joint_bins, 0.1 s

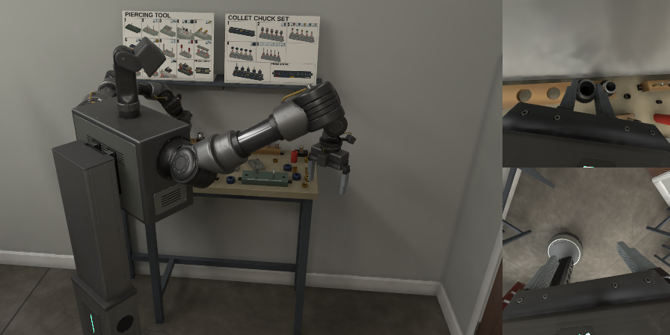R joints -33 131 31 111 -69 28 138, 454 -442 317, 0 0 -100, 0 -100 0, 110. L joints 92 51 -116 65 -35 -16 -53, 723 575 143, 62 26 -74, 38 -92 0, 30. Torso joints 863. Base. Camera -646 -1126 1032, 65 60 -46, 68 -73 1

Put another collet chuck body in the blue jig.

128 128 128 128 128 128 128 255 136 132 128 148 117 118 138 1 128 128 128 128
